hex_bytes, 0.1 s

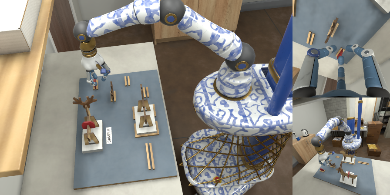R -259 890 871, 2 100 1, -99 2 -11, 29, tips 0 -23 147, 19 11 147, -20 11 147. Base. Camera 1858, -4 76 65, 100 6 0

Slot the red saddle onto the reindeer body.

71E8678557F980480ECB4800800800800800800800800800800800800
